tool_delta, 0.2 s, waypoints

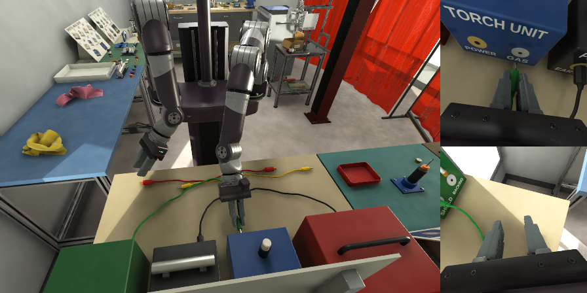R -278 539 469, -55 74 -39, -59 -1 81, 36. L 55 614 315, 13 73 -67, -98 0 -19, 15. Base. Camera 1538, 0 68 73, 100 0 0

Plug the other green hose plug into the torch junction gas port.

R500500500 L503503508496500504485 B500500500
